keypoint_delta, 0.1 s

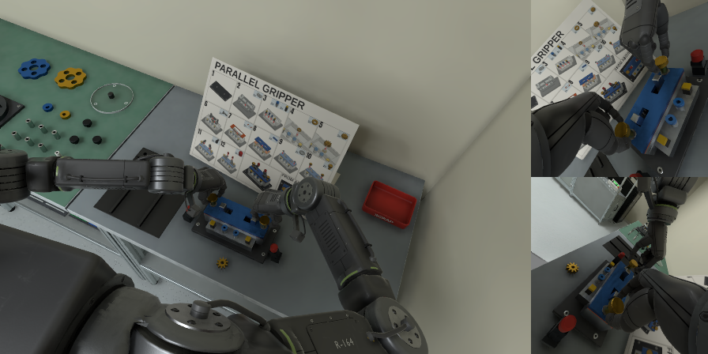R 42 778 376, -1 100 0, -92 -1 40, 15, tips 13 21 104, 12 59 105, 6 37 53, -8 34 47, -19 35 44. L -89 776 433, -3 100 -2, -74 -3 -67, 15, tips 10 -21 105, 13 -59 105, 6 -38 52, -8 -35 48, -18 -35 43. Base. Camera 876, 5 84 54, 100 -6 0

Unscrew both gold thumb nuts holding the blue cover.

R500499496484501488509499529t500499500i500501500m500500500r500500500l500500500 L502499500480500522507501483t500501499i500499500m500500501r500500500l500500500 B500500500
